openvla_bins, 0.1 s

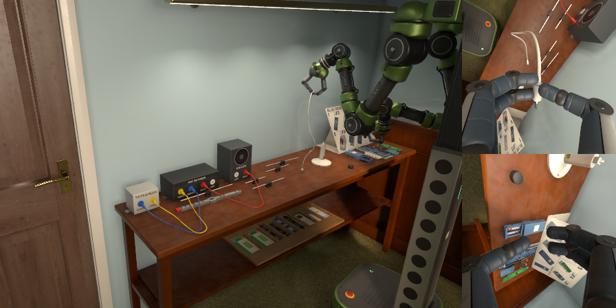R 765 -85 1995, -31 49 81, -70 -69 16, 20, tips 0 -19 130, 12 18 131, -12 18 130. L 396 -294 1751, -22 89 40, -89 -34 28, 1, tips 0 8 126, 12 -9 130, -12 -12 131. Base. Camera 820, 2 -93 -37

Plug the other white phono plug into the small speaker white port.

122 128 128 127 128 134 41 128 128 128 128 128 128 128 128 128 119 141 124 126 126 125 0 128 128 128 128 128 128 128 128 128 128 128 128
